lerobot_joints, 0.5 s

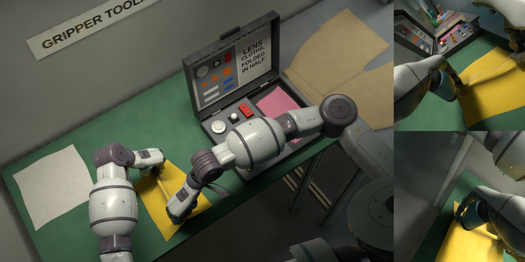R joints 131 -14 -90 87 100 -53 -9, 452 479 53, 0 -1 -100, -30 95 -1, 0, tips 23 59 149, 30 76 153, 7 60 152. L joints 121 84 -80 93 123 -79 -66, 636 541 51, 0 0 -100, -31 95 0, 0, tips 21 -47 152, 29 -65 155, 6 -60 153. Torso joints 283. Base. Camera -41 510 1490, 48 -10 -87, -27 -96 -4
{"right_j1.pos": 131.1, "right_j2.pos": -13.6, "right_j3.pos": -90.1, "right_j4.pos": 87.0, "right_j5.pos": 100.2, "right_j6.pos": -52.7, "right_j7.pos": -8.6, "right_grip.pos": 0, "right_thumb_x.pos": 23.4, "right_thumb_y.pos": 59.2, "right_thumb_z.pos": 148.9, "right_index_x.pos": 30.1, "right_index_y.pos": 75.8, "right_index_z.pos": 152.9, "right_middle_x.pos": 6.5, "right_middle_y.pos": 59.5, "right_middle_z.pos": 152.0, "left_j1.pos": 120.9, "left_j2.pos": 84.3, "left_j3.pos": -80.5, "left_j4.pos": 92.5, "left_j5.pos": 123.2, "left_j6.pos": -78.6, "left_j7.pos": -66.0, "left_grip.pos": 0, "left_thumb_x.pos": 20.8, "left_thumb_y.pos": -47.3, "left_thumb_z.pos": 152.4, "left_index_x.pos": 28.8, "left_index_y.pos": -64.9, "left_index_z.pos": 155.0, "left_middle_x.pos": 6.0, "left_middle_y.pos": -60.4, "left_middle_z.pos": 152.9, "t1.pos": 283.3, "forward.pos": 0.0, "left.pos": 0.0, "turn_left.pos": 0.0}

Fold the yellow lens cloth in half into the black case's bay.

{"right_j1.pos": 131.9, "right_j2.pos": -13.6, "right_j3.pos": -90.2, "right_j4.pos": 87.2, "right_j5.pos": 100.8, "right_j6.pos": -52.5, "right_j7.pos": -8.5, "right_grip.pos": 0, "right_thumb_x.pos": 24.3, "right_thumb_y.pos": 69.6, "right_thumb_z.pos": 144.2, "right_index_x.pos": 29.7, "right_index_y.pos": 67.1, "right_index_z.pos": 150.0, "right_middle_x.pos": 6.7, "right_middle_y.pos": 57.6, "right_middle_z.pos": 151.0, "left_j1.pos": 121.2, "left_j2.pos": 84.4, "left_j3.pos": -80.2, "left_j4.pos": 92.6, "left_j5.pos": 123.2, "left_j6.pos": -79.1, "left_j7.pos": -65.7, "left_grip.pos": 0, "left_thumb_x.pos": 23.7, "left_thumb_y.pos": -67.9, "left_thumb_z.pos": 145.0, "left_index_x.pos": 28.7, "left_index_y.pos": -47.7, "left_index_z.pos": 147.9, "left_middle_x.pos": 6.8, "left_middle_y.pos": -56.2, "left_middle_z.pos": 150.6, "t1.pos": 281.1, "forward.pos": -0.1, "left.pos": 0.0, "turn_left.pos": 0.0}
